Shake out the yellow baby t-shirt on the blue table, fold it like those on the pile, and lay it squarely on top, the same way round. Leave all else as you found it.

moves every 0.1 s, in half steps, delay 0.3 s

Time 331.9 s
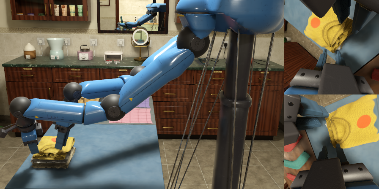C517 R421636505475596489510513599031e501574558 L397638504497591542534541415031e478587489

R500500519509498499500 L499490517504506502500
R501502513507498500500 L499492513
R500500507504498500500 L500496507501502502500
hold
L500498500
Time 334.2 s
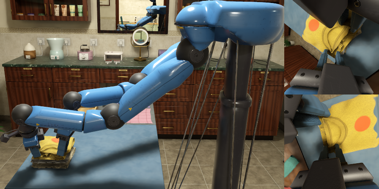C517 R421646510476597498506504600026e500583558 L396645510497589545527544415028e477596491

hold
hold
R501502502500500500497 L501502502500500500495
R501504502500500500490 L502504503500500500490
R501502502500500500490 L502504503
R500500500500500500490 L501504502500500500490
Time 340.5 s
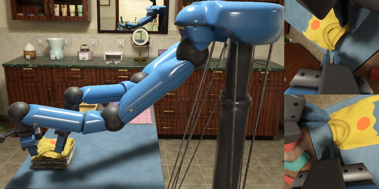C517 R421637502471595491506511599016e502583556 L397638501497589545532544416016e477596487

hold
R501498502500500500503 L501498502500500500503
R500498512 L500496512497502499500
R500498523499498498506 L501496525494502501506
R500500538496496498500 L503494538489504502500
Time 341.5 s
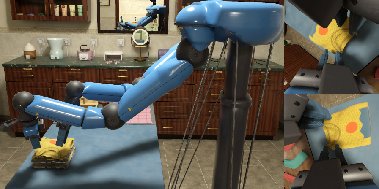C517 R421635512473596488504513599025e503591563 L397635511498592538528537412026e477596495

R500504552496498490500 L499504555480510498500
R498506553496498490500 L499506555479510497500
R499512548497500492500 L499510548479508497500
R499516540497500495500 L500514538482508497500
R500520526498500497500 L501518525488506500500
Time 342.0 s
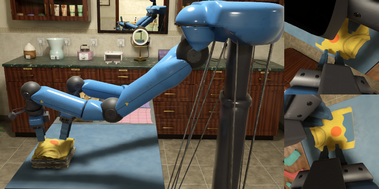C517 R420636526479597484501516599025e502596572 L397636526501597522521522405026e474593506

R501522516 L501522516494504501500
R501516506 L500516507
hold
hold
hold
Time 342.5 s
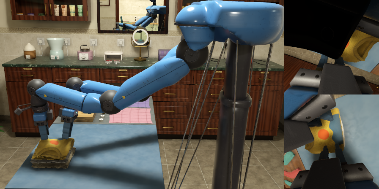C517 R420641534483597483502518598025e502598576 L397641534504599510516509402026e473590512

hold
R502504499 L502504499
R502508499 L502508499
R500510500 L500510500
R500510500 L500512500
R500510500 L500512500
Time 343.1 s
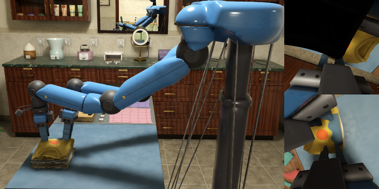C517 R420642534483597483502518598025e503599576 L397642534503599510516510402026e474590512

R500512500 L500510500
R500510500 L500510500
R503510501 L502510499
R503512501 L502510499
R500512500 L500512500
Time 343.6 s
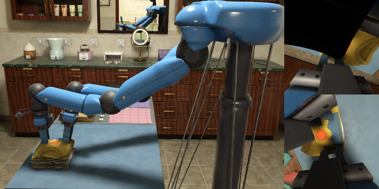C517 R420645534483597483502518598025e503599577 L397645534503599510516510402026e473590512

R500512500 L501512502
R500512500 L501512502
R500516500 L500514500
R500500500 L500498500
hold
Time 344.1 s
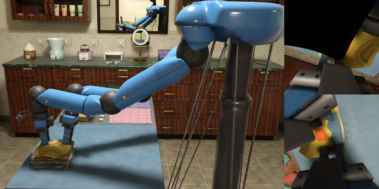C517 R420647534482597483502518598025e503599577 L397648534503599510516510402026e474590512

hold
L500502500
hold
hold
R500494500 L500492500
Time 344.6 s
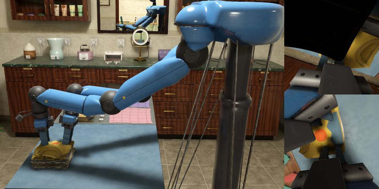C517 R420647534483597483502518598025e503599577 L397647534503599510516510402026e474590512

R500482500 L500482500
R502470499 L500472500
R503462501500500500504 L502464499500500500504
R507460503 L503460498
R514462508500498500513 L505460497500500500512
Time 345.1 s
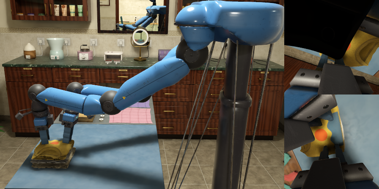C517 R420644534483597483502518598025e503599577 L397644534503599510516510402026e474590512

R518468510501492502500 L503466498503492501500
R521474511502488503517 L503474501507484503509
R523478514502486503500 L506478501509478506500
R526478515500484504509 L506478501507478507509
R529482517500484504500 L506480501506478506500
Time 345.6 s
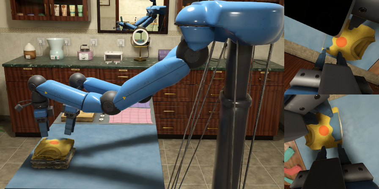C517 R424634536482597482497517598046e505601577 L398634534501599513522512403047e474592511

R531486519503486505505 L507484503508478505504
R527492516502488503500 L506490501508482505500
R519496512501492502500 L504494500505488504500
R509498506501496502500
R504500502
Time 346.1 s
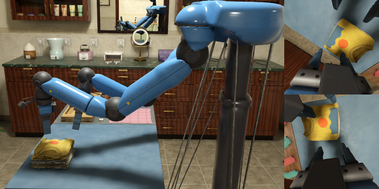C517 R432630541480596481482515597060e510607581 L399630534492598519540520411060e479597510

hold
hold
R500498500
R500490500e498490501 L500490500e502492499
R500476500e500476500 L500476500e502478499
R502462499e500462500 L500462500e500464500
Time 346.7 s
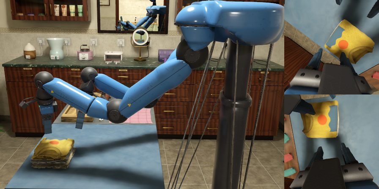C517 R433630542480596481480515597060e511608581 L400630534491598519542521412060e479598509

R502450499e497456499 L503450501e500458500
R502448499e497456499 L503448501e498458501
R501456502e497458499 L500456500e500460500
R500460500e498460501 L500460500e500460500
R500462500e500460500 L500462500e502462499
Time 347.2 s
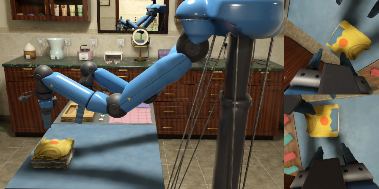C517 R433620542480596481480515597060e510598581 L400620534491598519542522412060e479589510

R500460500e500460500 L500460500e502462499
R500462500e500460500 L502460499e502462499
R500464500e501460502 L502464499e503462501
R503474501e504464502 L500474500e504466500
R503488501 L500488500
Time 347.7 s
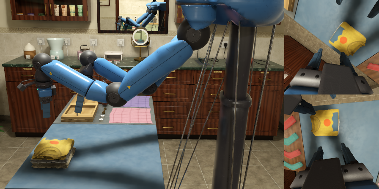C517 R433609542480596481481515597060e510587581 L400609534491598519542522412060e479578510

R500498500
hold
hold
hold
R509500511501498502503 L514500492499496503503
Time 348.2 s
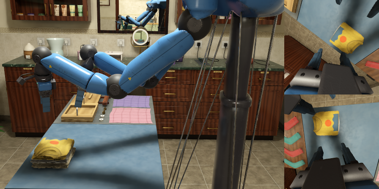C517 R433605542480596481481515597060e511583581 L400605534491598519542521412060e480573509

R519502526502496503507 L527502483500490507508
R528504541506496506500 L544504472499486510500
R534506550507496507512 L554506466497484511505
R536506553508496509500 L558508461496482512500
R537506555508494509505 L558508461496482512505
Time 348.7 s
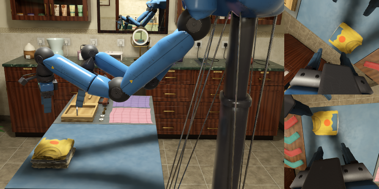C517 R435605546478596482479513597060e515586584 L403605531486597519545523414068e486580508

R537508555507494507500 L558508461499482513500
R537508555507494507504 L558508461499482513504
R536508553507494507500 L558508461496482512500
R536508553508496509505 L557508459496482512505
R535506556508496509500 L557506459497482511500
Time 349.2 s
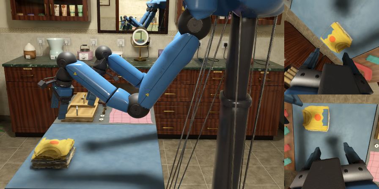C517 R445607561471595487473505596081e527595591 L419607521472595513556527422081e506594503

R537506555507494507505 L558506461497482511505
R536508553507494507500 L558508461497482514500
R535508552507496507500 L556508461497484514503
R529504543507496507500 L545506470498486508500
R519504531 L531504478499490506500
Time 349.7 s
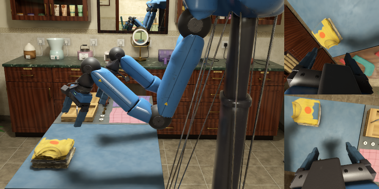C517 R455609576464593492468496595091e541601598 L435609510459591504565533432091e527602500

R508502516502498503500 L516502488
L504502495498498501500
hold
hold
hold
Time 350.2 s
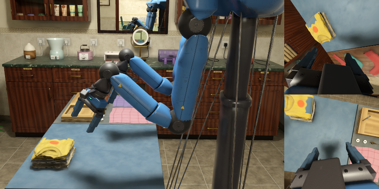C517 R460610584459591494465491593091e549602601 L445610504453588499569536437094e538604498

L501498502
hold
hold
R500500500
hold
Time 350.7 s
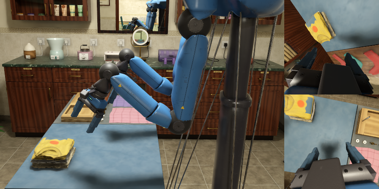C517 R460610584459591494465491593091e548602601 L444610504453588498569536437094e538604498

hold
hold
hold
hold
hold
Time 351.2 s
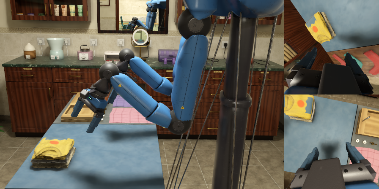C517 R460610584459591494465491593091e548602601 L444610504453588498569536437094e538604498

hold
hold
